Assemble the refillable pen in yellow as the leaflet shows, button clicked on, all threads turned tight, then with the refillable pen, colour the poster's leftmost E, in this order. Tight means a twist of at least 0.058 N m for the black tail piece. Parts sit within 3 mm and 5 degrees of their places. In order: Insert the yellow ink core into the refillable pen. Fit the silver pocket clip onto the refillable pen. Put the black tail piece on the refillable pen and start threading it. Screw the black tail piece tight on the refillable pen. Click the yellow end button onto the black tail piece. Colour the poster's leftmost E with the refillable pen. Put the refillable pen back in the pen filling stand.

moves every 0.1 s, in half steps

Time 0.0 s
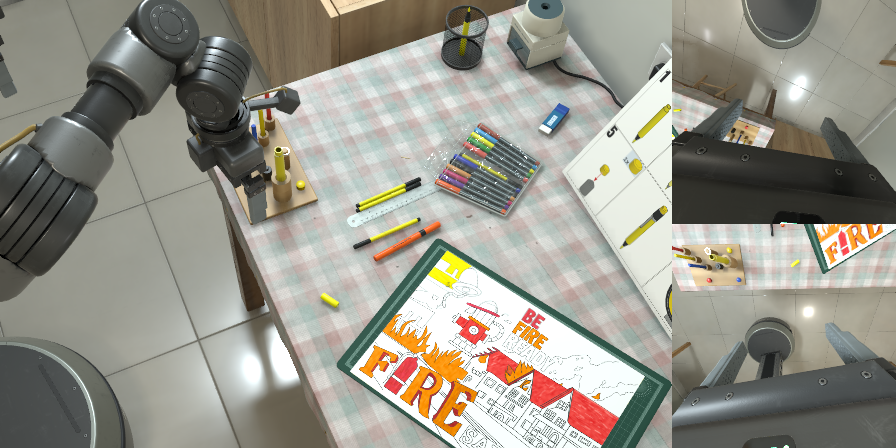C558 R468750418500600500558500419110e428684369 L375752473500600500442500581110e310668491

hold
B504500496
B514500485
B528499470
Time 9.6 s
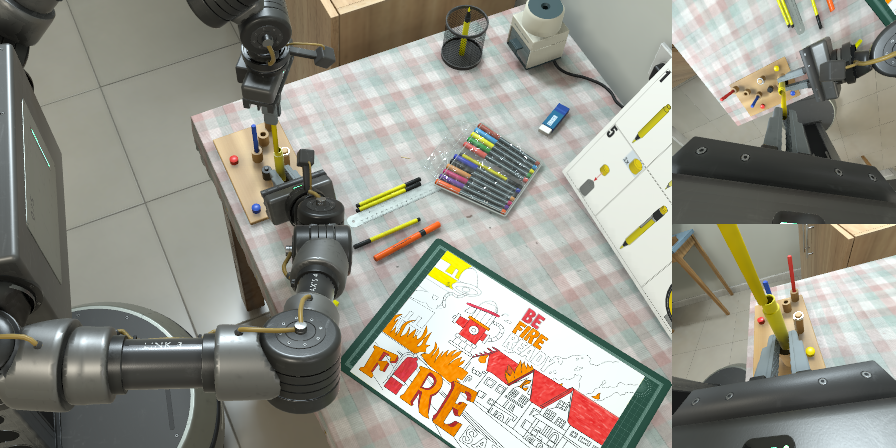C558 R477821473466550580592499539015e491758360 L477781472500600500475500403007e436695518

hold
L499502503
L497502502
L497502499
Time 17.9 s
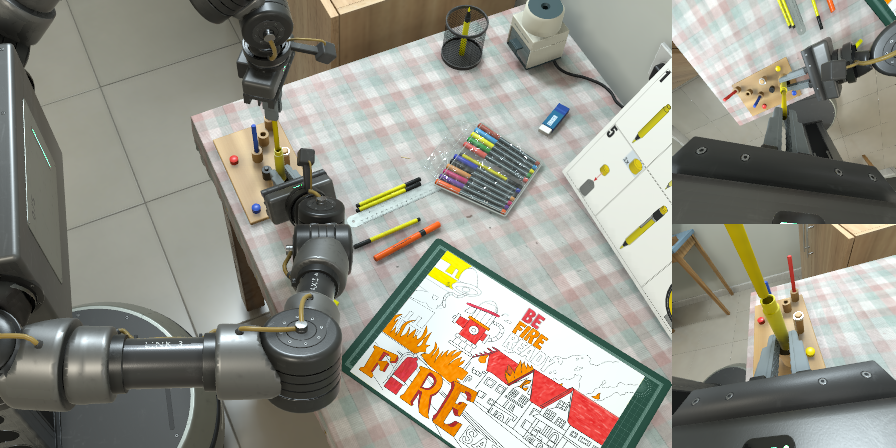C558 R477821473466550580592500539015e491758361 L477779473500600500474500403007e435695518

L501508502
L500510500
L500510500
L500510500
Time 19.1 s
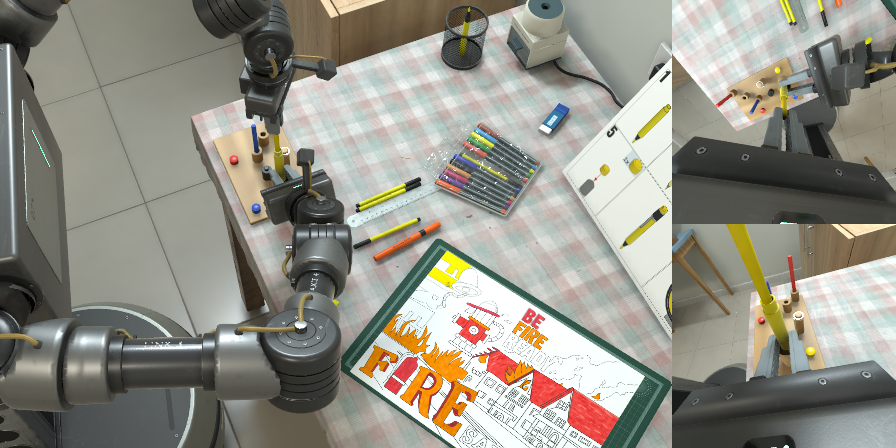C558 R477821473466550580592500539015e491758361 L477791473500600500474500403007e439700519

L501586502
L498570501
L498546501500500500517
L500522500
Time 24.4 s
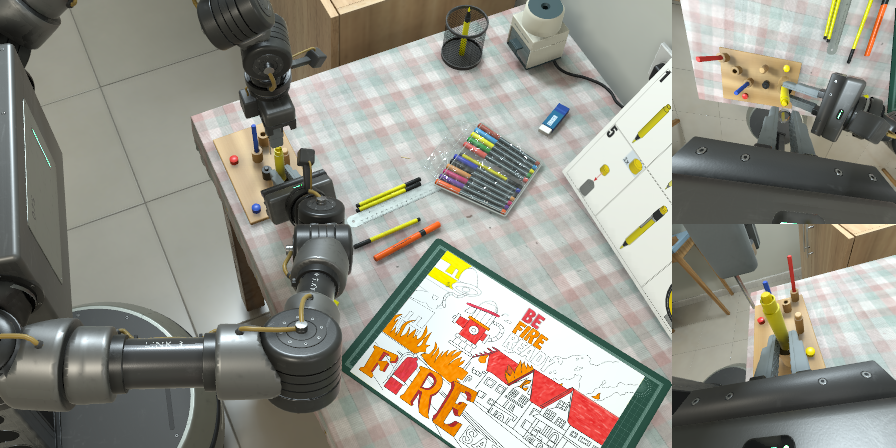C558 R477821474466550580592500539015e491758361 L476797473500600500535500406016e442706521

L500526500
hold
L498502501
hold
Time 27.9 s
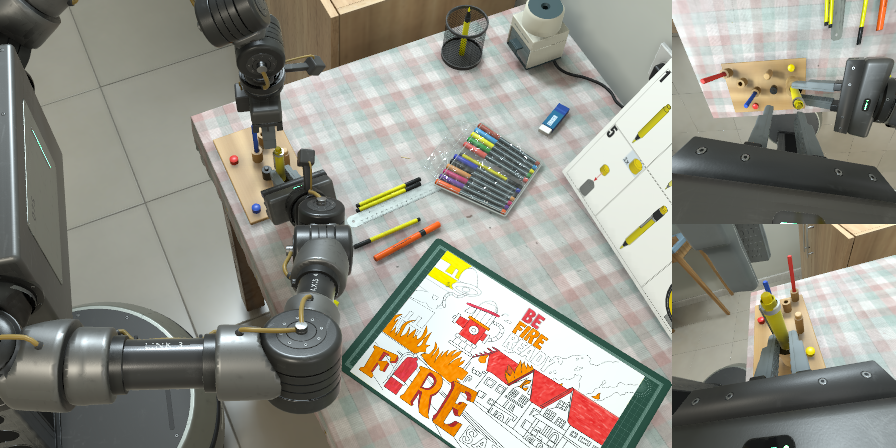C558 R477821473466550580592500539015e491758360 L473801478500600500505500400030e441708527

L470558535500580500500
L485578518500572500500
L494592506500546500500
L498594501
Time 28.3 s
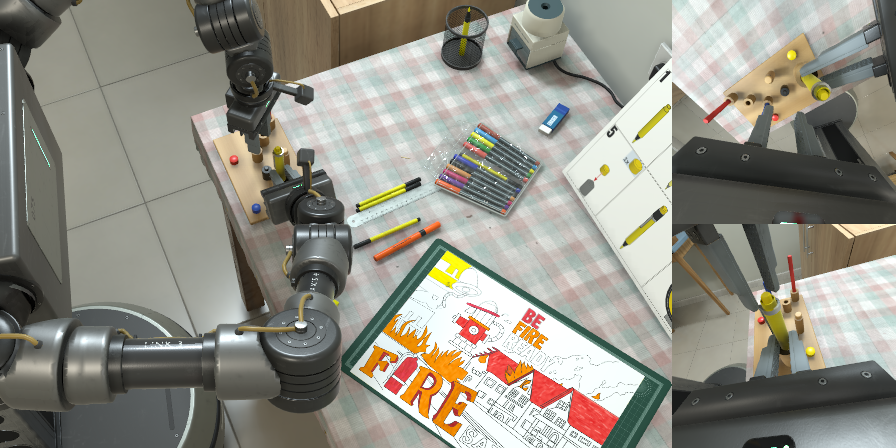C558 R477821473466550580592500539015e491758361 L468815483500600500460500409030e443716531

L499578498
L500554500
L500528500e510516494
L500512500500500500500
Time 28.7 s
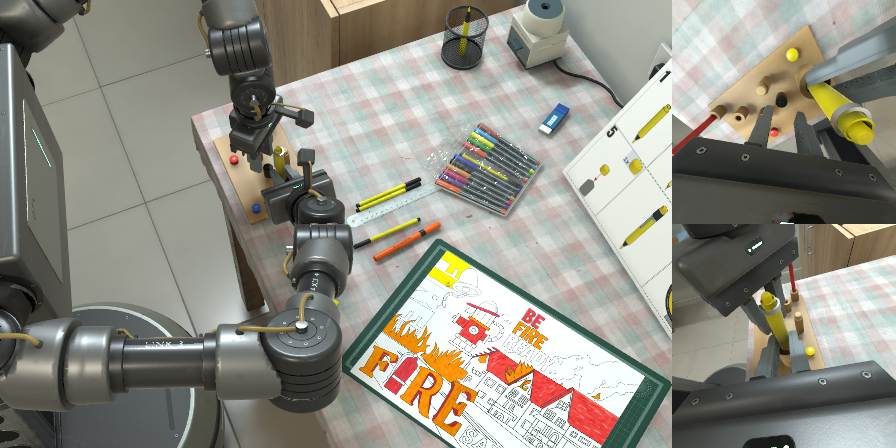C558 R477821473466550580592500539015e491758360 L468827483500600500459500409030e447724531

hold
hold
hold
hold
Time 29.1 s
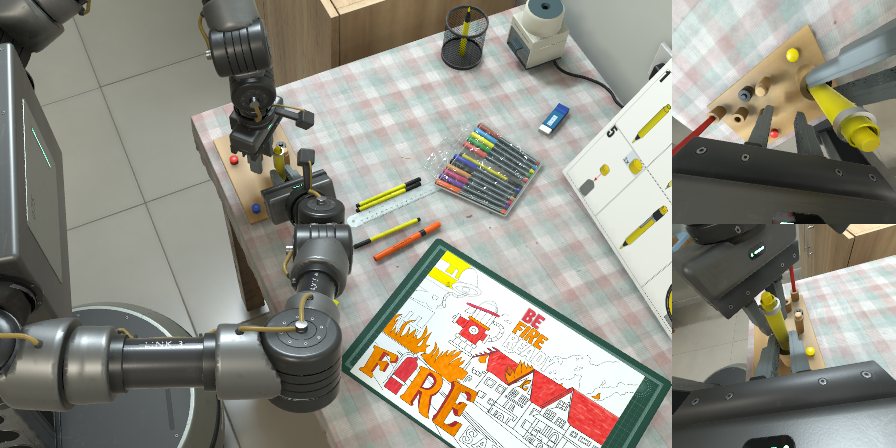C558 R477821473466550580592500539015e491758361 L468828483500600500458500409030e447724530

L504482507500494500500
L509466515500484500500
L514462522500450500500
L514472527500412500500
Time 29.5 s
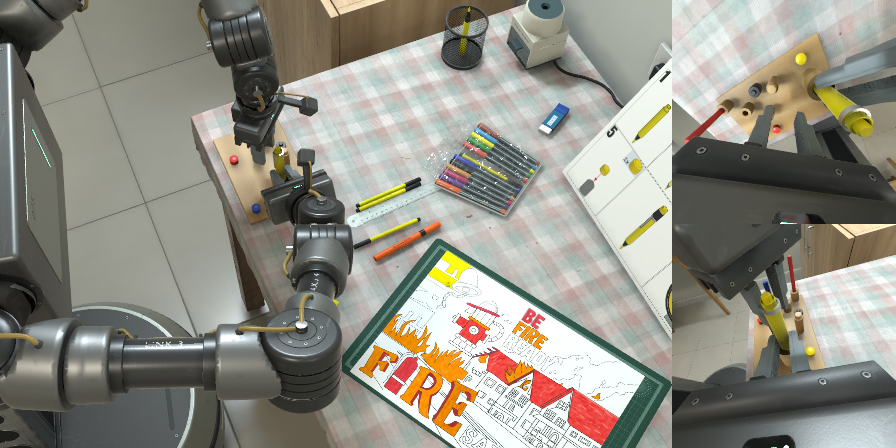C558 R477821473466550580592500539015e491758361 L470822486500600500472500404030e445721533

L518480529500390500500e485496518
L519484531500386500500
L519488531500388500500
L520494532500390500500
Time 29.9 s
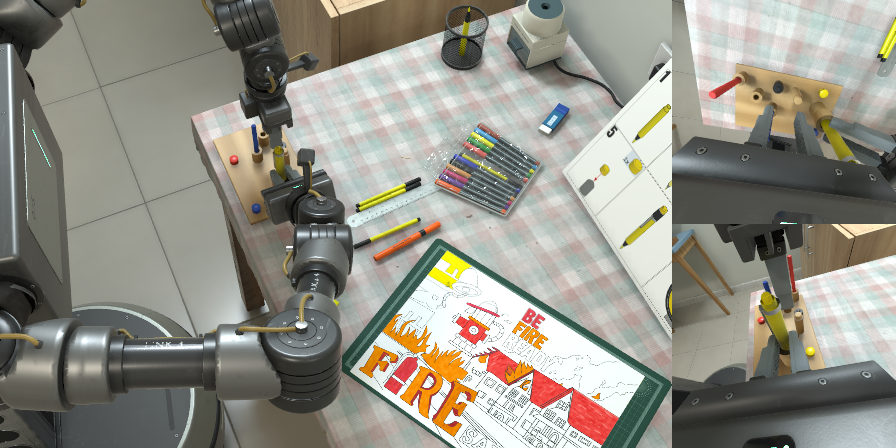C558 R477821473466550580592500539015e491758360 L474819492500600500547500412030e442722537

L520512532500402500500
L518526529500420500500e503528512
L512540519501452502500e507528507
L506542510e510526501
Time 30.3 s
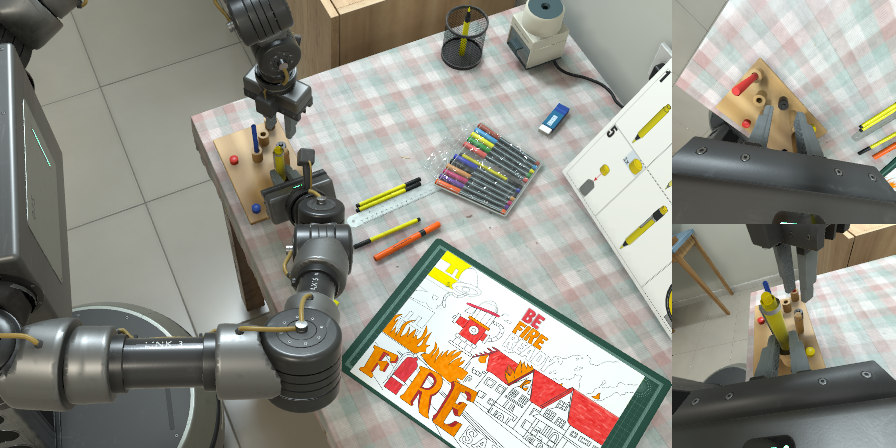C558 R477821473466550580592500539015e491758361 L477823497500600500586500449030e442727540

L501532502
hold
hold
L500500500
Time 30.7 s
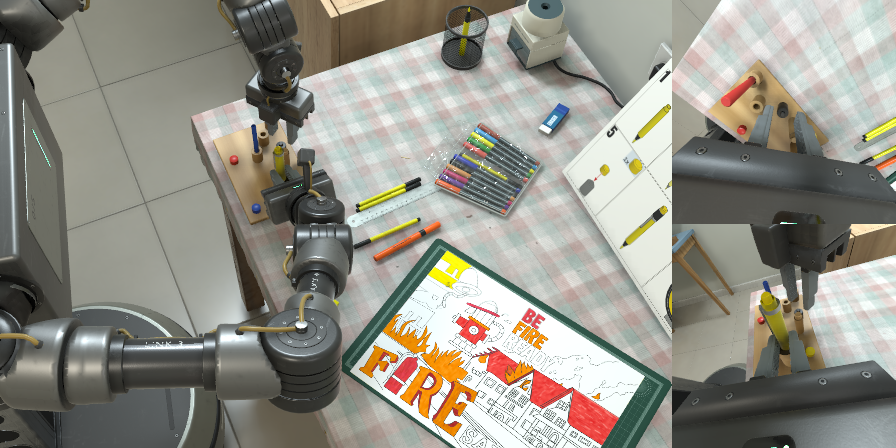C558 R477821473466550580592500539015e491758361 L477827498500600500587500450030e443729540

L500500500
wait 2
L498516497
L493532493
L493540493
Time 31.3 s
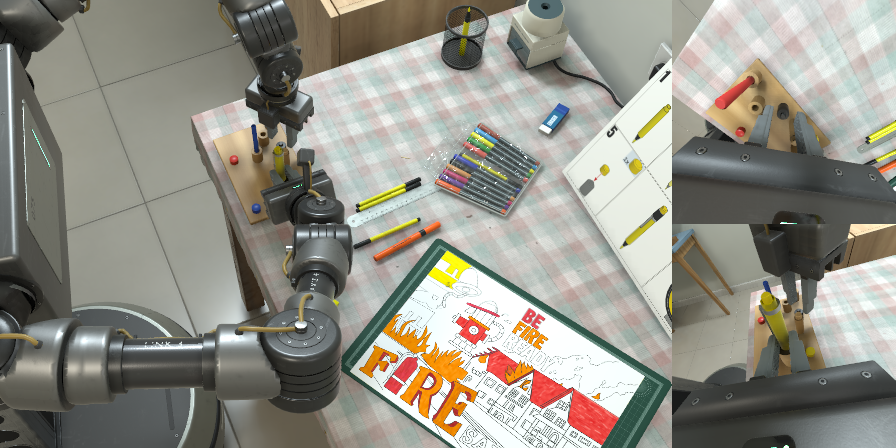C558 R477821473466550580592500539015e491758361 L477830497500600500587500450030e444732540

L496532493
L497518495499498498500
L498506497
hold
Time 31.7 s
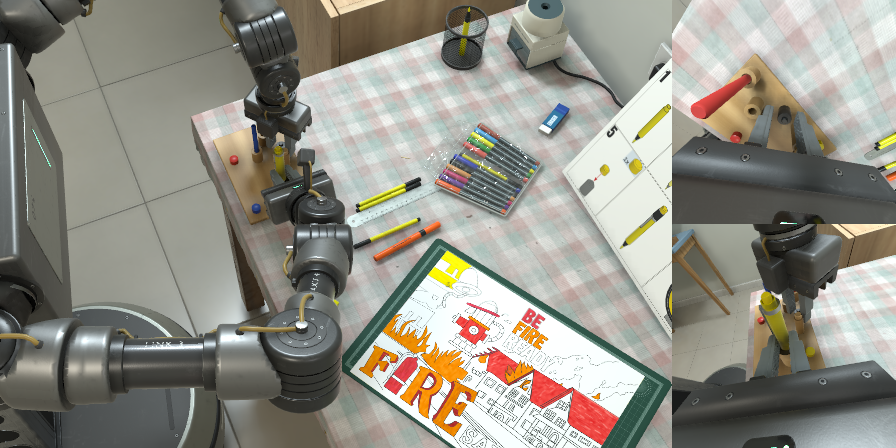C558 R477821473466550580592500539015e491758361 L476835496500600500587500451030e445735539

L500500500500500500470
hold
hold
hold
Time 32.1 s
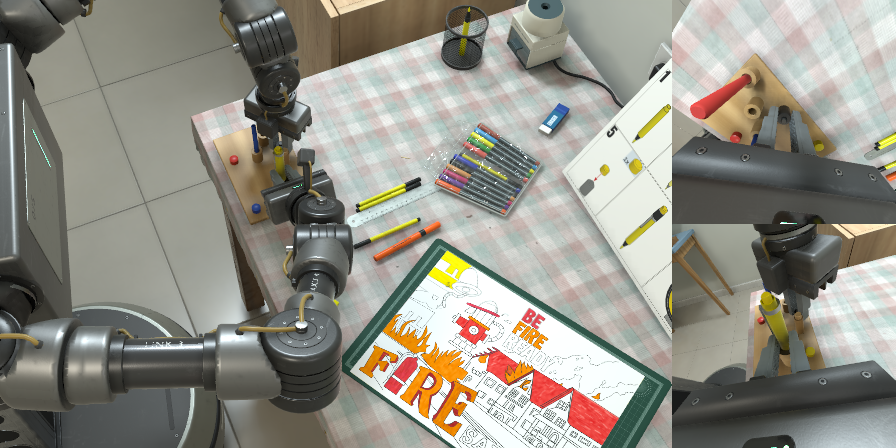C558 R477821473466550580592500539015e491758361 L476835496500600500587500451017e445735539

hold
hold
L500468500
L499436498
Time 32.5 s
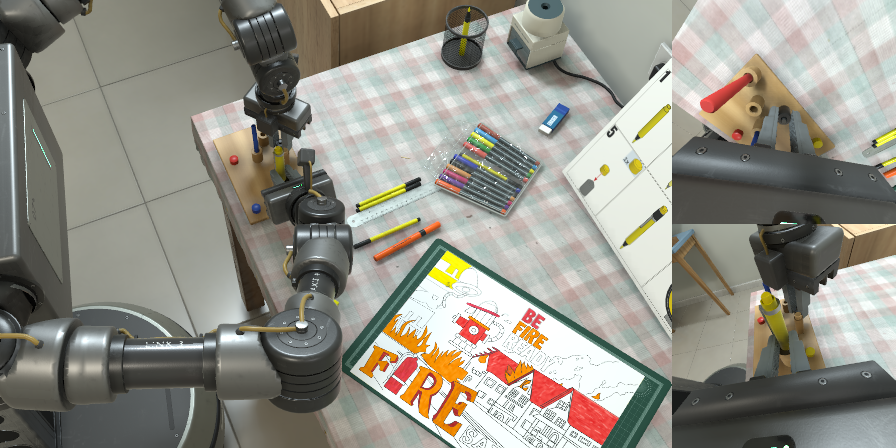C558 R477821473466550580592500539015e491758361 L476831496500600500587499451017e445734540

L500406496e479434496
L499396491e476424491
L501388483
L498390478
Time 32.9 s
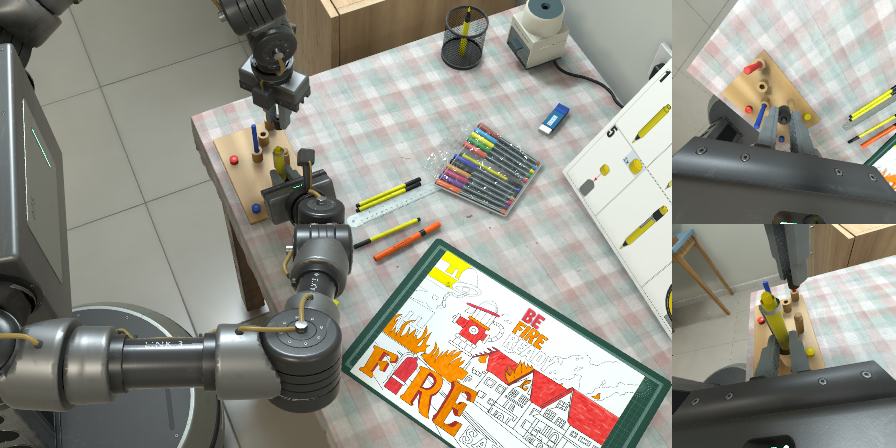C558 R477821473466550580592500539015e491758361 L476810494501600500587499451017e440720539

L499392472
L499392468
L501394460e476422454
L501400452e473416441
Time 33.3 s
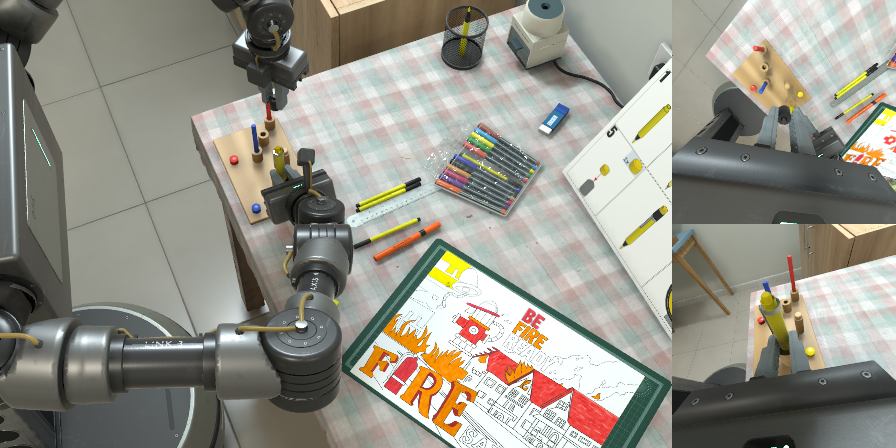C558 R477821474466550580592500539015e491758361 L476789487500600500587500451017e436706533

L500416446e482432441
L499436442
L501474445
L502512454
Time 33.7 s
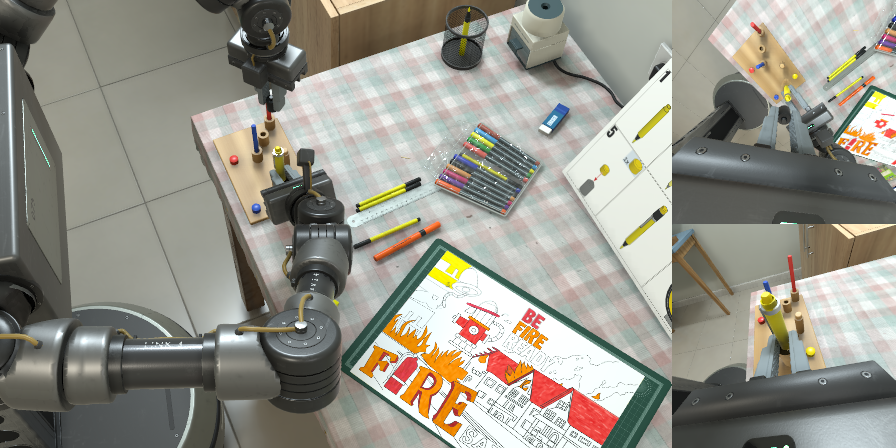C558 R477821473466550580592500539015e491758361 L476779476500600500587500451017e434696522

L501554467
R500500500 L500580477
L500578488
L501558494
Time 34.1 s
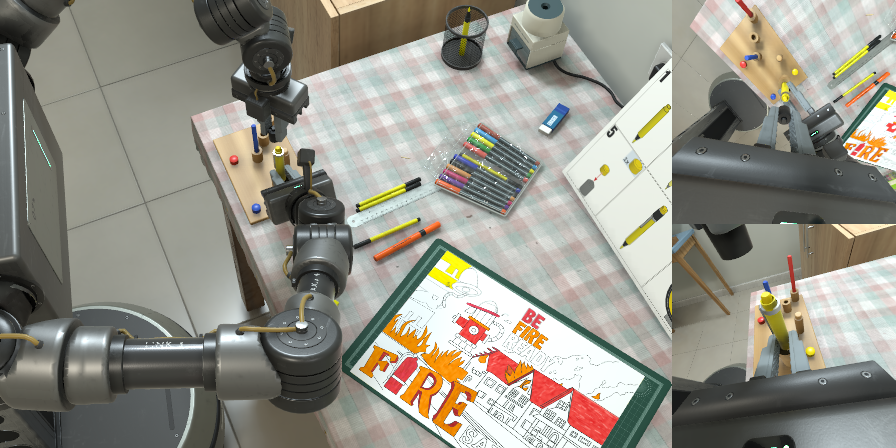C558 R477821473466550580592500539015e491758360 L477793472500600500587500451017e441703520

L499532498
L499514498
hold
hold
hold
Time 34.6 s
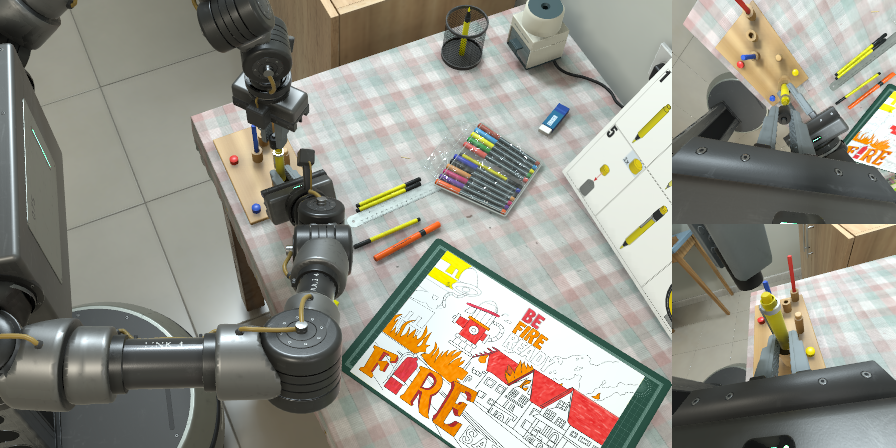C558 R477821473466550580592500539015e491758360 L476796471500600500587500451017e443706520

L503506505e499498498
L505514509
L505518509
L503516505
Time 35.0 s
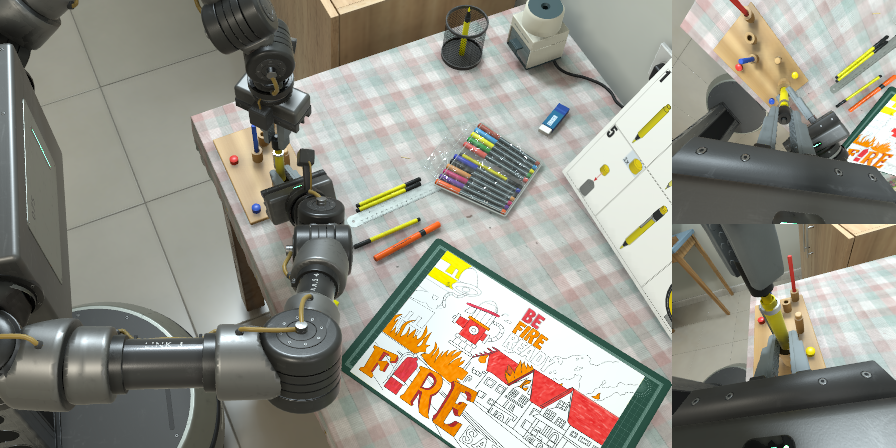C558 R477821473466550580592500539015e491758360 L477798473500600500587500451017e443707521

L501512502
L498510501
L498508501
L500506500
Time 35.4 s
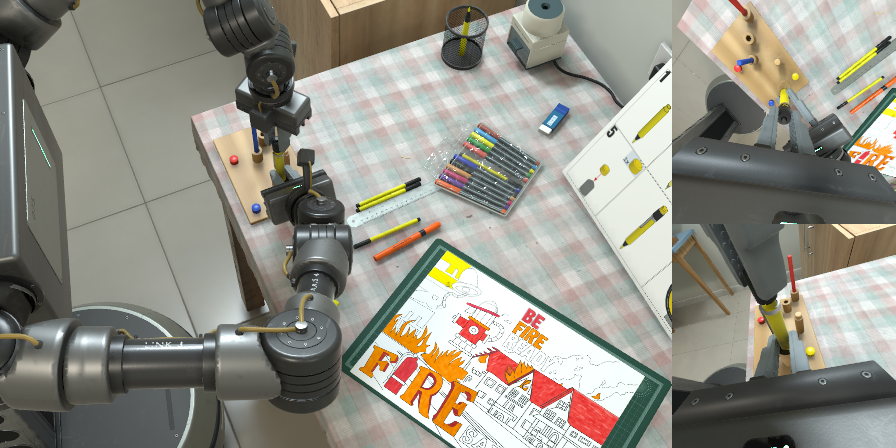C558 R477821473466550580592500539015e491758360 L477800473500600500587500451017e444708521

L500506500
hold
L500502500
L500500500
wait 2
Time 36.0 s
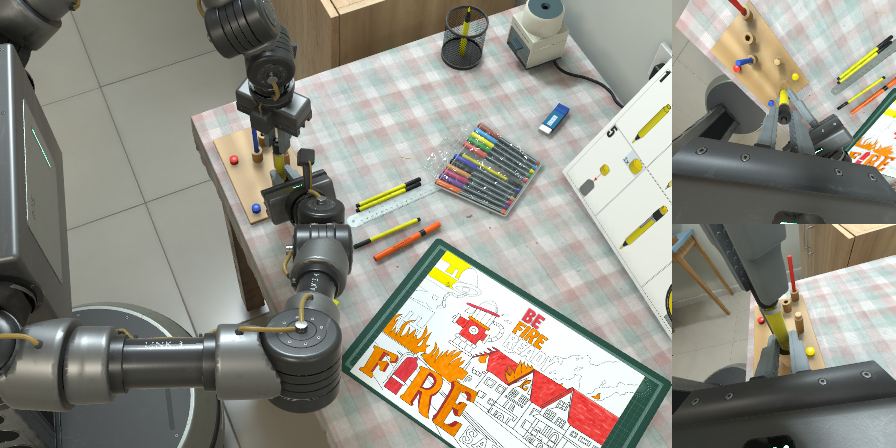C558 R477821473466550580592500539015e491758361 L477801473500600500587500451017e444709521

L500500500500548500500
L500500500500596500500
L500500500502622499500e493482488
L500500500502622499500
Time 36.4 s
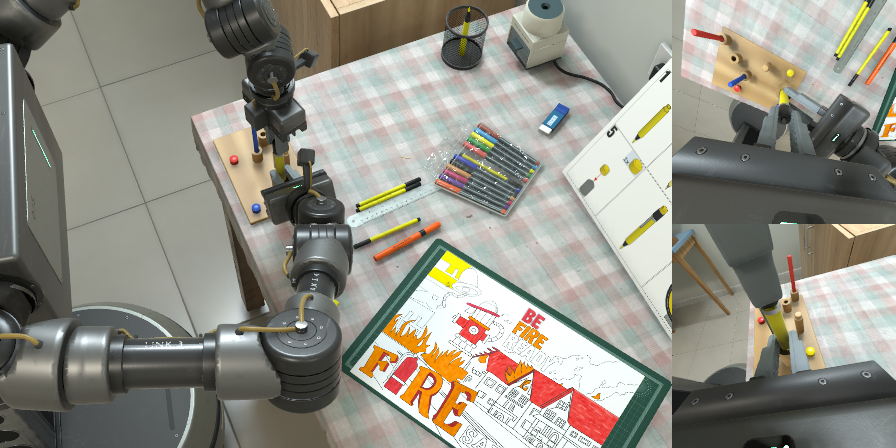C558 R477821473466550580592500539015e491758360 L477801473500600500552500414017e444707520

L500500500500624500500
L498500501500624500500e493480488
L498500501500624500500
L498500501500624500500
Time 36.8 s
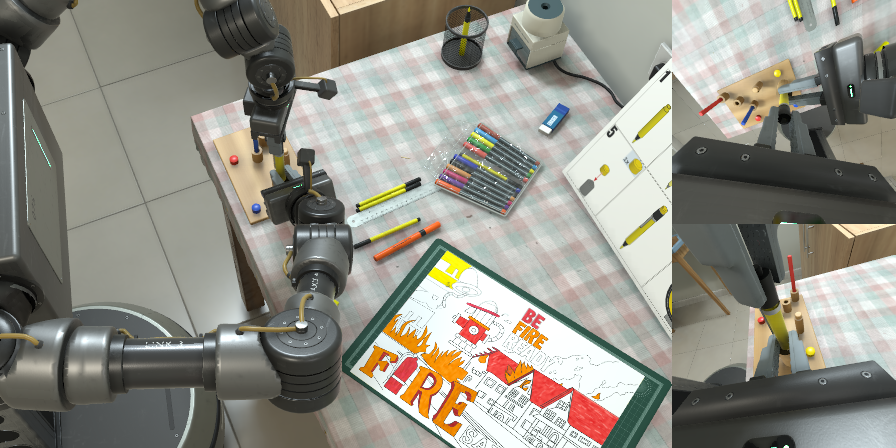C558 R477821473466550579592500539015e491758361 L477801473500600500469500405017e442703518

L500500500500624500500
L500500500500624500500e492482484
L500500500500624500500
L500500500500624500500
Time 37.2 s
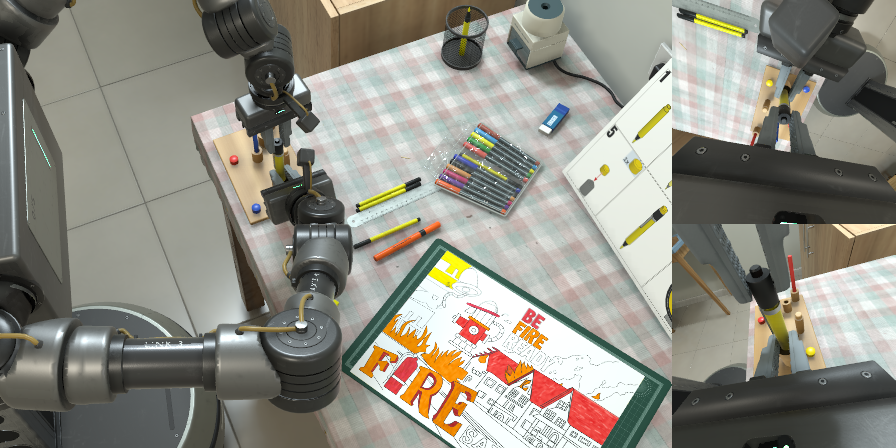C558 R477821473466550580592500539015e491758360 L477801473500600500408500461017e441700515

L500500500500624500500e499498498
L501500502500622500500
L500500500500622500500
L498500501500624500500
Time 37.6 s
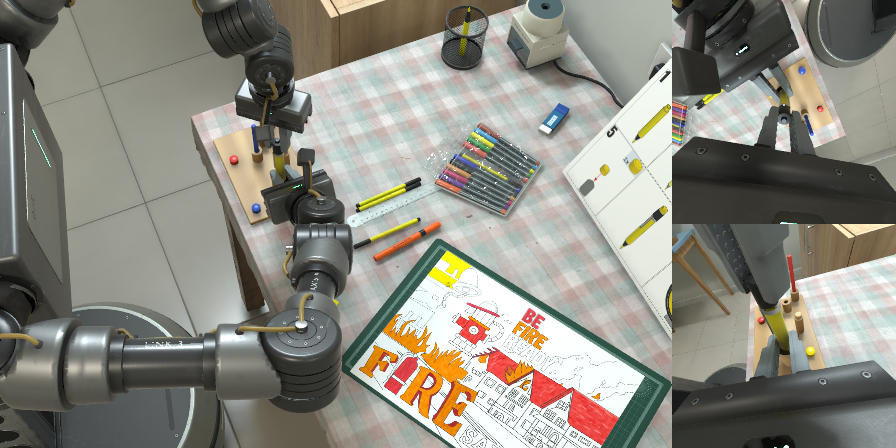C558 R477821473466550579592500539015e491758361 L477801473500600500410500543017e440699514

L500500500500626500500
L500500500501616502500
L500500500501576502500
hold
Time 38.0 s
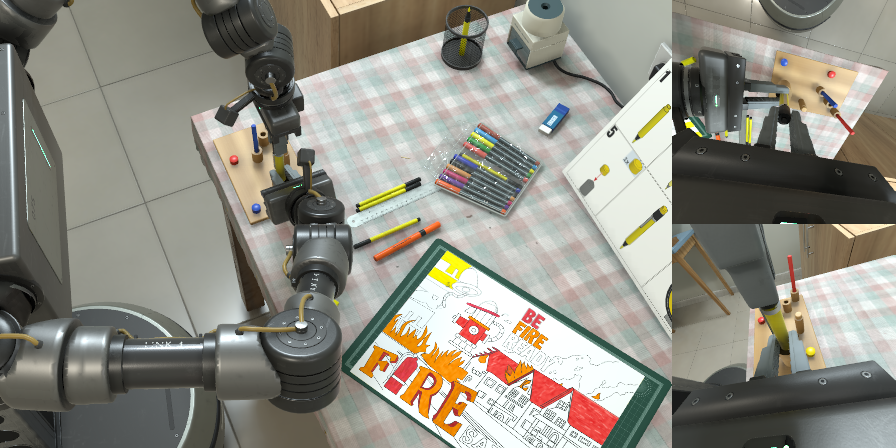C558 R477821473466550580592500539015e491758361 L477801473500600500463500593017e439697512

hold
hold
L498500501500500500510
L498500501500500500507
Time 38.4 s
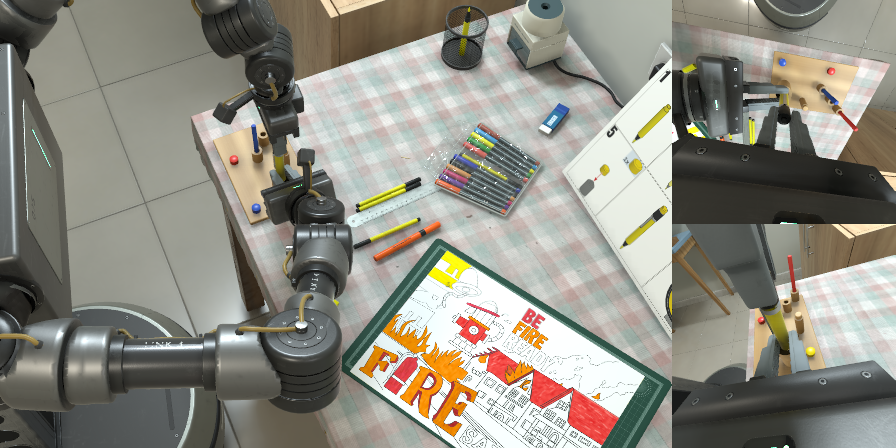C558 R477821473466550580592500539015e491758361 L477801473500600500466500594025e439697512

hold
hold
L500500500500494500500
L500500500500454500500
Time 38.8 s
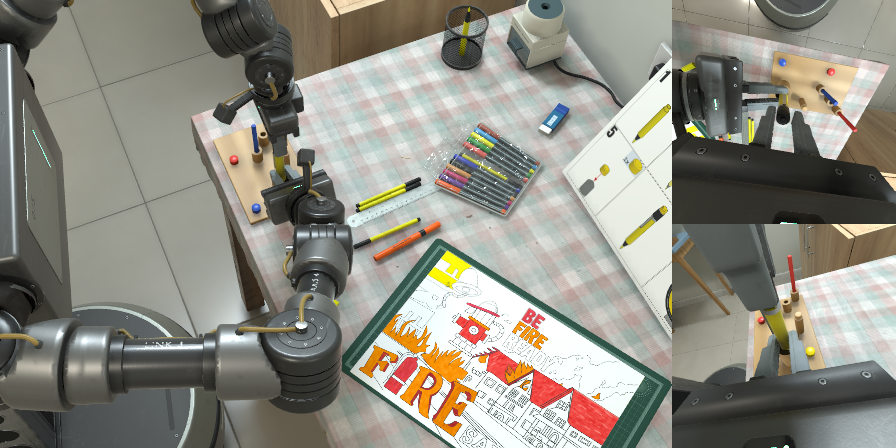C558 R477821473466550580592500539015e491758360 L477801473500600500462500593024e439697512

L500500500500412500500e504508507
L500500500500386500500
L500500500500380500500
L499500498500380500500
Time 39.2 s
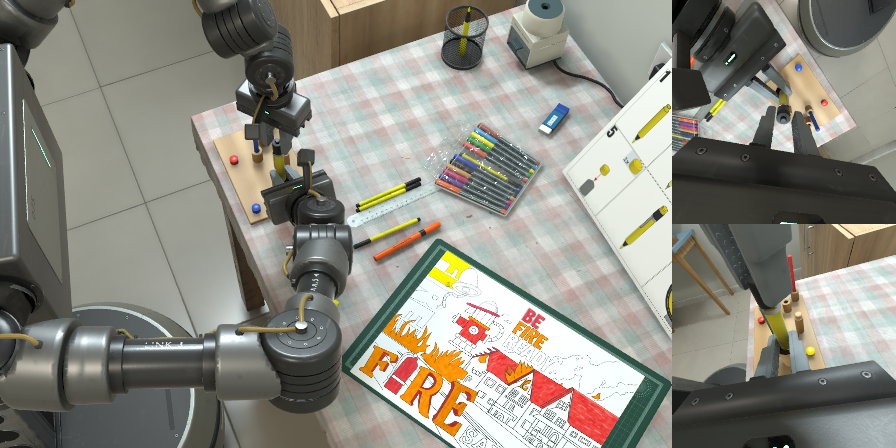C558 R477821473466550580592500539015e491758360 L477801473500600500408500540024e440699514

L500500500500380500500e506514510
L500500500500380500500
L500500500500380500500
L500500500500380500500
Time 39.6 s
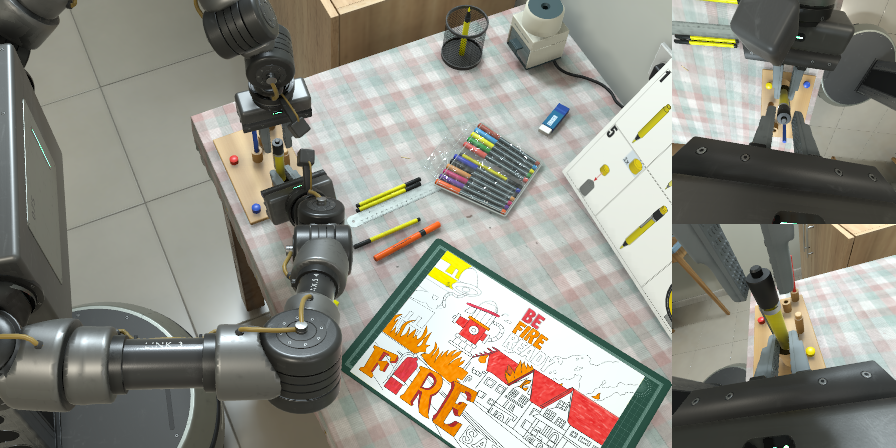C558 R477821473466550580592500539015e491758360 L477801473500600500408500460024e442703517

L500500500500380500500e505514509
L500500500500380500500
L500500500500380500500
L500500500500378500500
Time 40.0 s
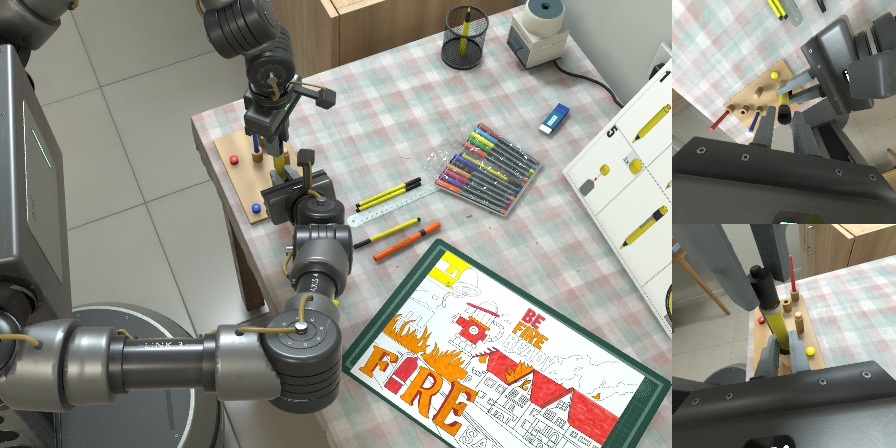C558 R477821473466550580592500539015e491758360 L477801473500600500468500405024e443706519

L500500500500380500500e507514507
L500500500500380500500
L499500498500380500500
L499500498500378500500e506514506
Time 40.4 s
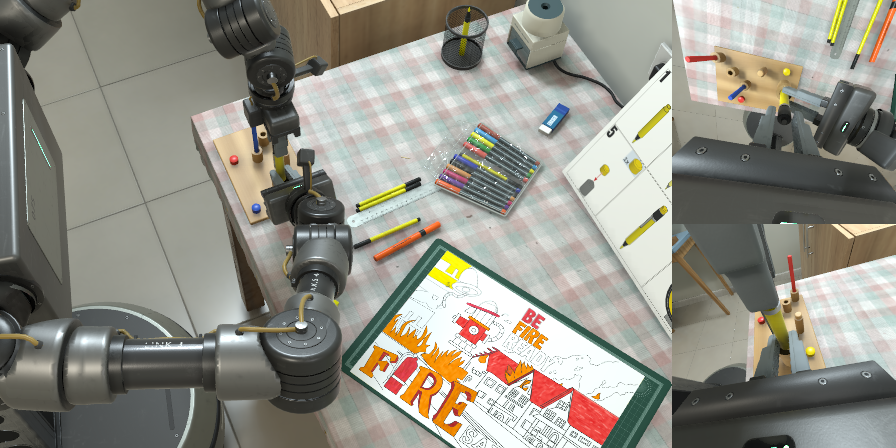C558 R477821473466550580592500539015e491758360 L477801473500600500548500412024e444709521

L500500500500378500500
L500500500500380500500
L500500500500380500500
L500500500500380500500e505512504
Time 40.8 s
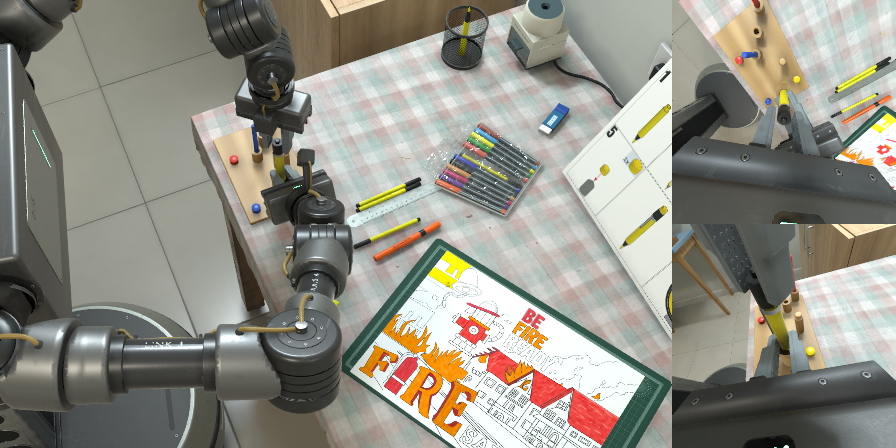C558 R477821473466550580592500539015e491758360 L477801473500600500597500476024e446713523

L500500500500380500500e499498498
L500500500500380500500e497490495
L500498500500380500500
L500498500500378500500e503508505
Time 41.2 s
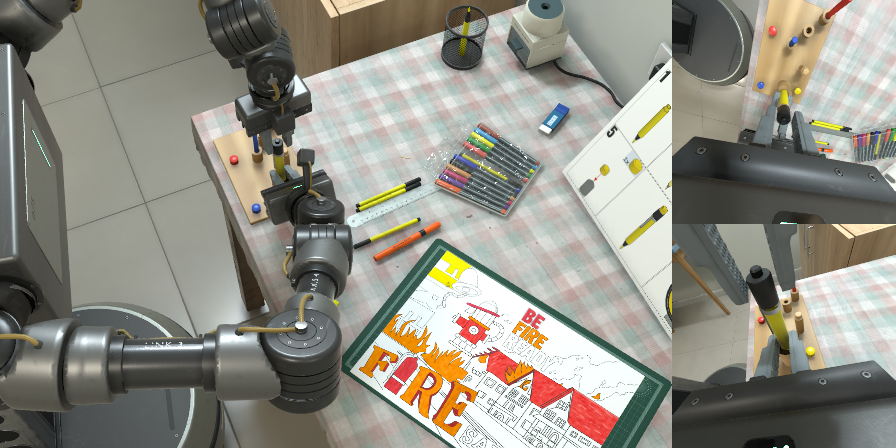C558 R477821473466550580592500539015e491758360 L477801473500600500583499556024e446712522

L500500500498380501500e497496499
L498502501498380501500
L497500499500388500476e500500500
L500500500500426500500
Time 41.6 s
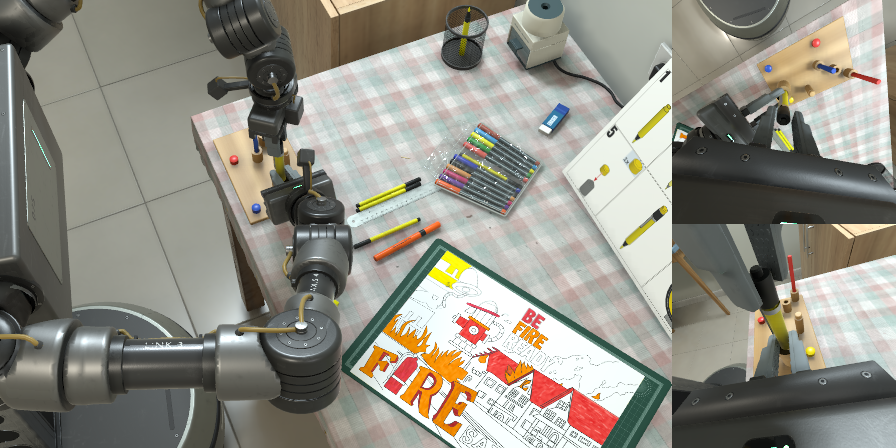C558 R477821473466550580592500539015e491758360 L477801473500600500520500598018e446713523

L500500500500468500500
L500500500
L500500500500508500500
L500500500500548500500
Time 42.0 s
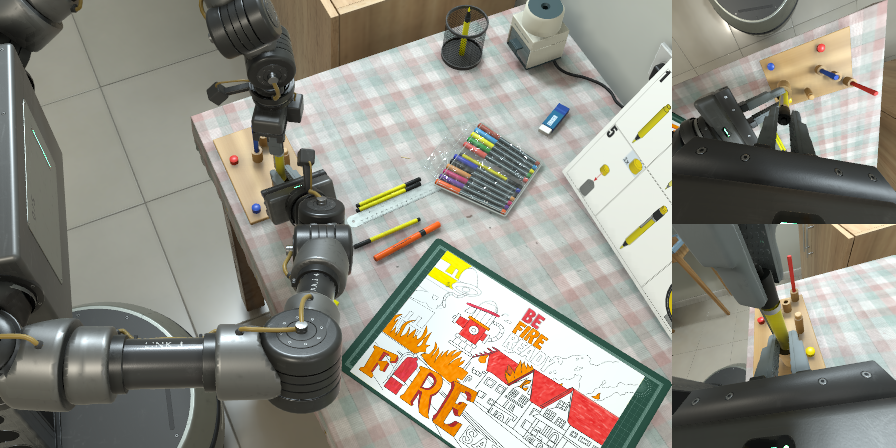C558 R477821473466550580592500539015e491758360 L477801473500600500518500598017e446713523

L500500500500590500500
L500500500500614500500e495482491
L500500500500622500500
L500500500500622500500
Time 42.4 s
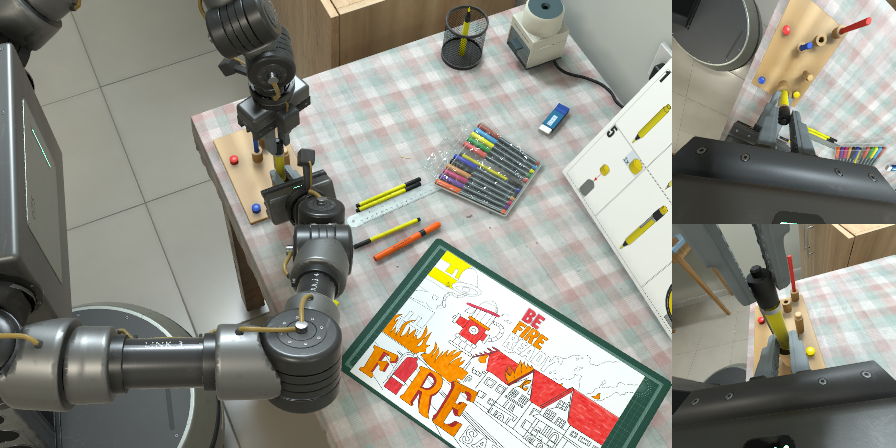C558 R477821473466550580592500539015e491758360 L477801473500600500582500558017e445710522

L500500500500622500500e492484491
L500500500500620500500
L500500500500620500500
L500500500500622500500e494482490
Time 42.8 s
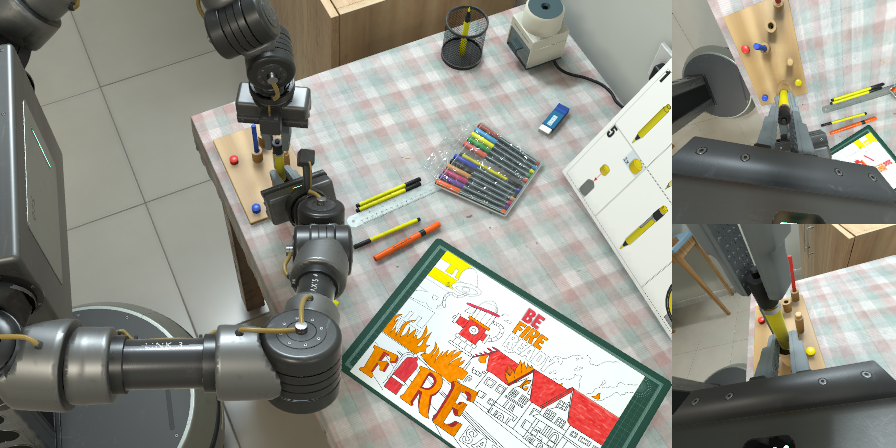C558 R477821473466550580592500539015e491758360 L477801473500600500598500479017e444708520

L500500500500624500500
L499500498500622500500
L497500499500622500500e494482487
L497500499500622500500
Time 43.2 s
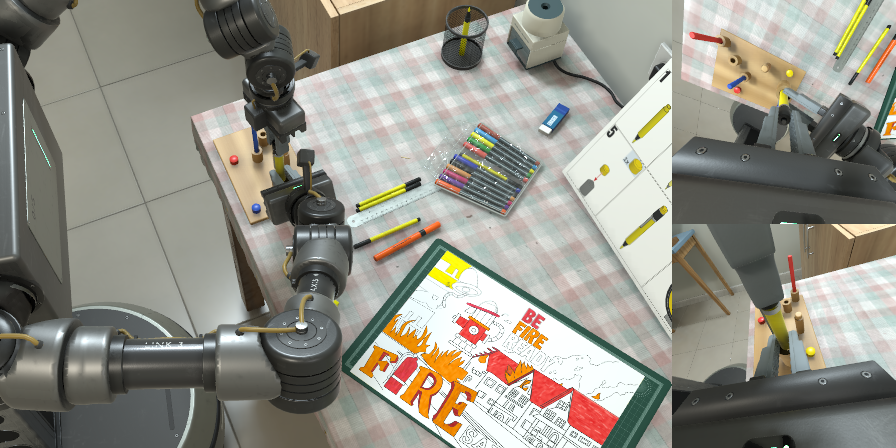C558 R477821473466550580592500540015e491758360 L477801473500600500549500413017e442704518

L498500501500622500500
L498500501500622500500e493484485
L498500501501624502500
L500500500503622501500
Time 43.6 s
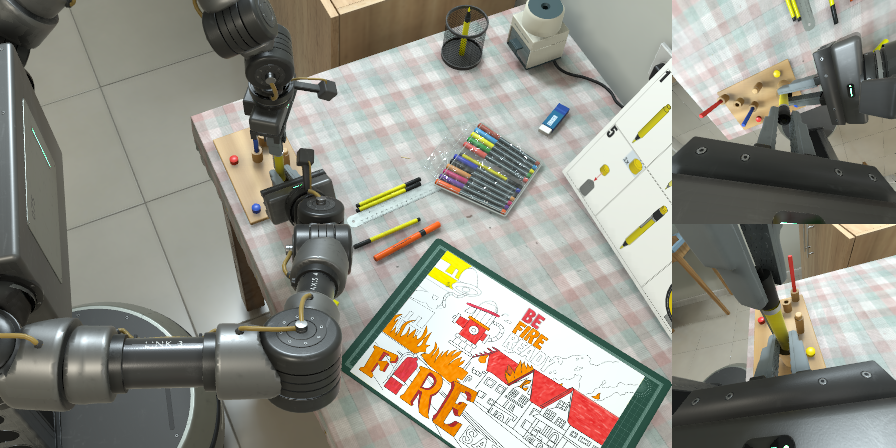C558 R477821473466550580592499540015e491758361 L477801473500600500467500406017e441700515

L500500500502620499500e500498496
L498500501500620500500
L499500503500622500500
L499500503500622500500e501504502
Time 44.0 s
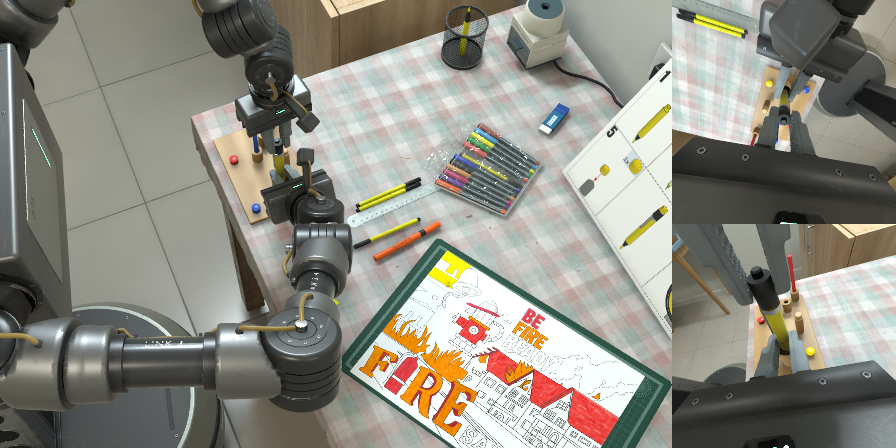C558 R477821474466551579592500539015e491758361 L477801473500600499408500461017e441699515

L500500500502622499500
L500500500502622499500
L500500500502622499500e502502499
L500500500500622500500
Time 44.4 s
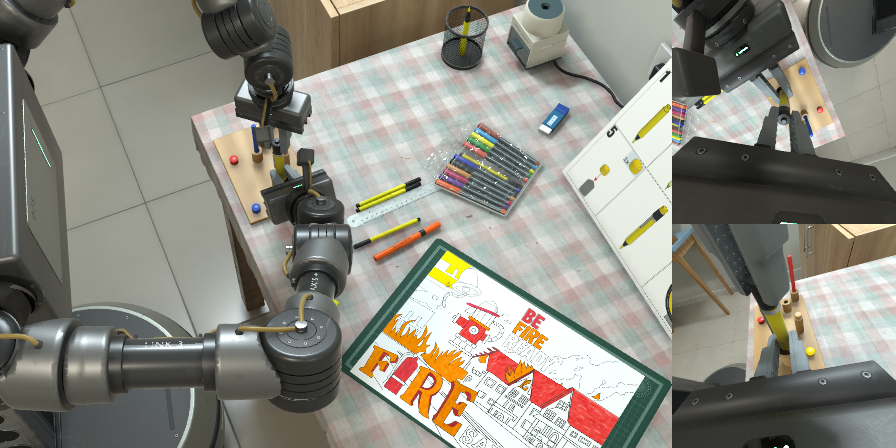C558 R477821473466550580592499539015e491758361 L477801473500600500409501542017e441700514

L501500502501622502500
L501500502500622500500
L500500500502612499500
L500500500502574499500
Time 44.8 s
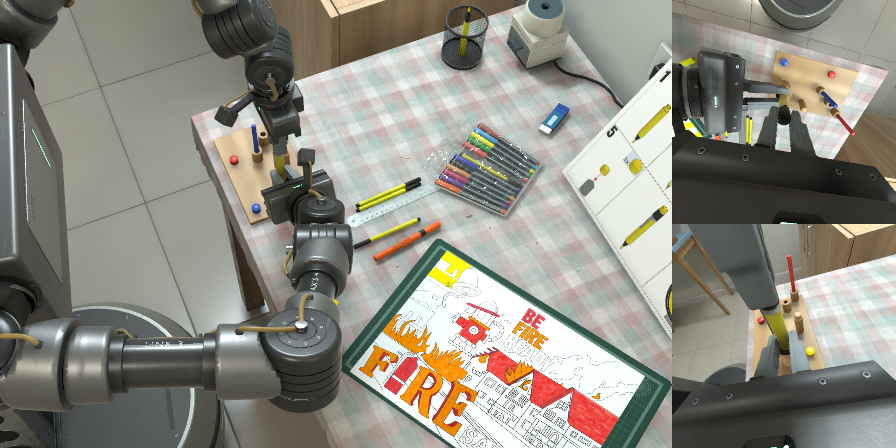C558 R477821473466550580592500539015e491758361 L477802473500600500467500594017e440698513

L500500500500532500500
hold
hold
hold
L500500500500500500510
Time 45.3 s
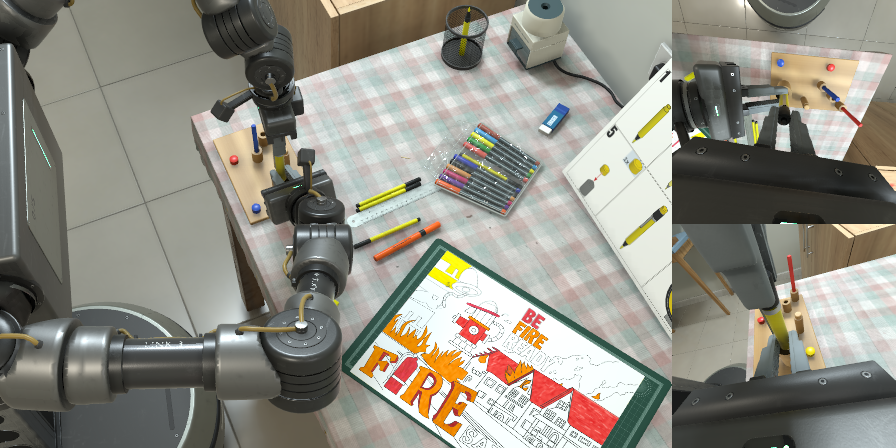C558 R477821473466550579592500539015e491758360 L477802473500600500473500596017e440698513

L500500500500500500507
hold
hold
L500500500500474500500
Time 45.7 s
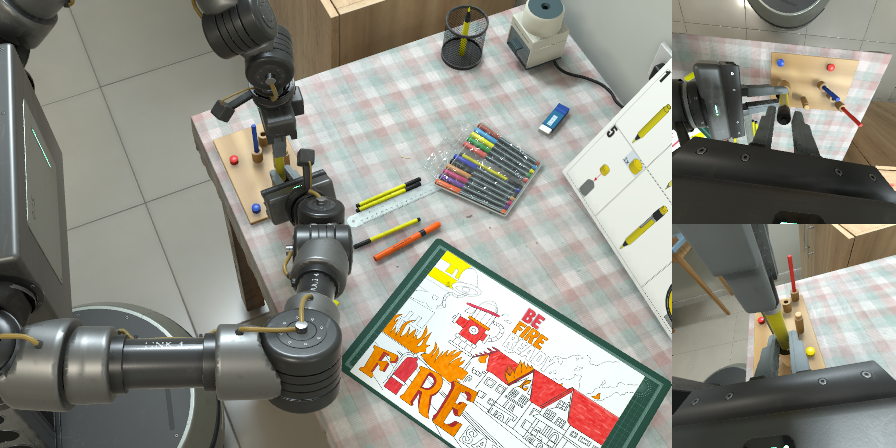C558 R477821473466550580592500539015e491758360 L477802473500600500473500596024e440698513

L500500500500430500500
L500500500500394500500
L500500500500382500500e506512510
L500500500500380500500
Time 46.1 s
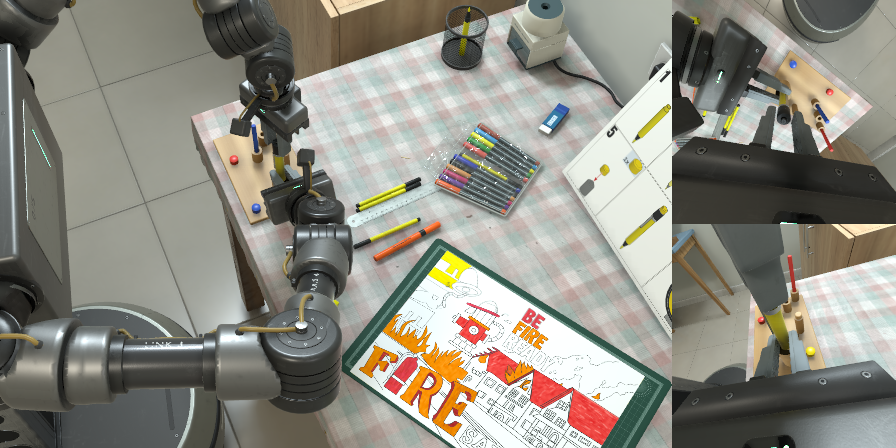C558 R477821473466550580592500539015e491758360 L477802473500600500423500563024e441700515

L500500500500378500500
L500500500500376500500
L500500500500378500500e506514510
L499500498500380500500
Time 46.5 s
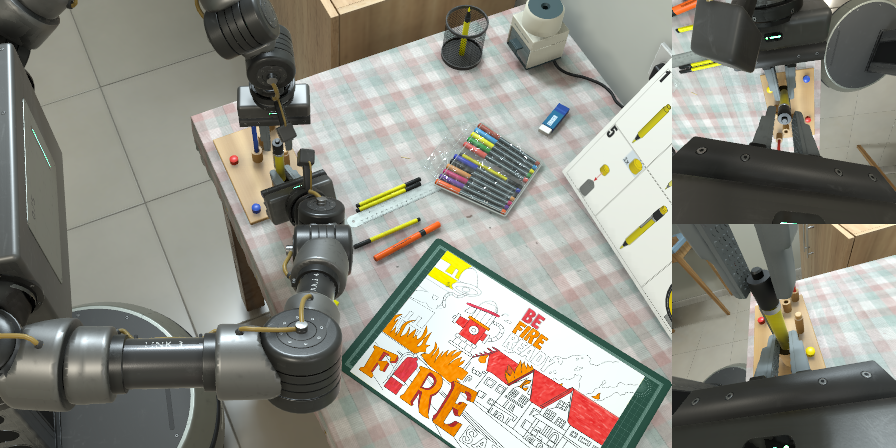C558 R477821473466550580592500539015e491758360 L477802473500600500401500485024e442703517

L497500499500378500500
L500500500500378500500
L501500502500378500500e505514509
L500500500500378500500
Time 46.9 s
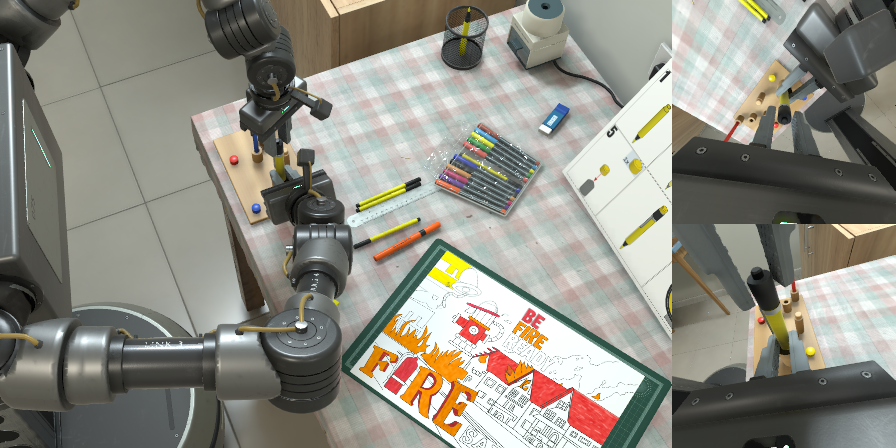C558 R477821473466550580592500539015e491758360 L477802473500600500446500416024e444707520

L499498498500378500500
L500500500500378500500
L500502500500378500500e504514507
L500500500500378500500
